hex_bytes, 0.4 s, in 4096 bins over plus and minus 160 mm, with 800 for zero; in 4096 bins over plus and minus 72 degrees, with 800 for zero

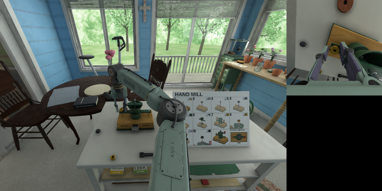R -140 426 578, 0 100 0, 93 0 36, 34. Base. Camera 551, 0 50 87, 100 0 0

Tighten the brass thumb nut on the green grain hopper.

8017FF7FF8008007FCFFF800800800
